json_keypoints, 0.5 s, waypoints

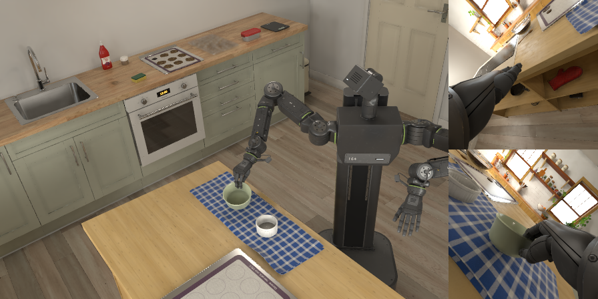R 269 -558 974, 32 -19 -93, 80 -46 38, 0, tips 9 39 102, 21 48 104, 7 54 106, -8 36 47, -18 35 43. L 510 98 1009, 8 -3 -100, -94 34 -9, 25, tips 46 -87 62, 23 -121 81, 3 -128 86, -15 -122 82, -34 -103 71. Camera 1780 -265 2217, -81 -19 -56, -16 98 -10
{"right": {"points": [230.2, -535.0, 1085.1, 260.8, -553.5, 970.1, 276.9, -562.8, 977.6], "thumb": [8.5, 38.7, 102.0], "index": [20.5, 47.9, 104.1], "middle": [6.6, 53.7, 106.1], "ring": [-8.3, 36.3, 47.1], "little": [-18.3, 34.8, 42.9]}, "left": {"points": [499.6, 101.9, 1128.3, 488.5, 105.6, 1006.8, 530.6, 90.3, 1010.8], "thumb": [46.5, -86.9, 62.4], "index": [22.8, -120.6, 81.1], "middle": [3.3, -128.4, 85.7], "ring": [-15.2, -121.6, 81.6], "little": [-33.9, -103.1, 71.4]}}

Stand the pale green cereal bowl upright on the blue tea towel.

{"right": {"points": [222.2, -536.3, 1080.4, 259.1, -554.5, 967.2, 274.7, -563.8, 975.6], "thumb": [20.4, 63.8, 87.0], "index": [17.4, 34.4, 98.8], "middle": [3.9, 33.3, 94.4], "ring": [-8.3, 36.4, 46.8], "little": [-18.0, 34.8, 42.9]}, "left": {"points": [499.5, 102.1, 1128.2, 488.3, 105.9, 1006.6, 530.9, 90.4, 1010.8], "thumb": [46.9, -87.4, 62.2], "index": [22.9, -120.5, 81.2], "middle": [3.4, -128.4, 86.0], "ring": [-14.8, -121.3, 82.2], "little": [-34.0, -103.1, 71.5]}}
